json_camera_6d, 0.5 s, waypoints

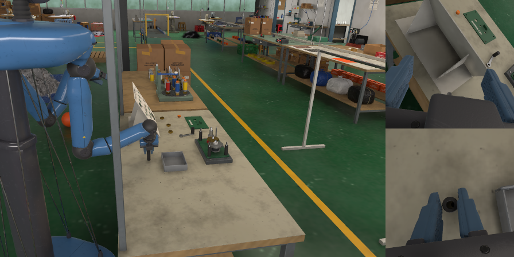R -239 121 1742, -14 57 81, 98 -4 20, 23. L -509 -277 1900, 54 28 79, 83 -2 -56, 94. Base. Camera 1621, 3 -93 -37
{"right": {"position": [-0.239, 0.121, 1.742], "rotation": [-0.148, -0.818, 0.556, 0.979, -0.044, 0.197], "gripper": 0.023}, "left": {"position": [-0.509, -0.277, 1.900], "rotation": [0.143, -0.958, 0.247, 0.827, -0.021, -0.561], "gripper": 0.094}, "base": [0.000, 0.000, 0.000]}

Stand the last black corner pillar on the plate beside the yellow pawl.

{"right": {"position": [-0.241, 0.107, 1.737], "rotation": [-0.162, -0.817, 0.553, 0.977, -0.054, 0.206], "gripper": 0.000}, "left": {"position": [-0.509, -0.288, 1.896], "rotation": [0.143, -0.958, 0.247, 0.827, -0.021, -0.561], "gripper": 0.094}, "base": [0.000, 0.000, 0.000]}
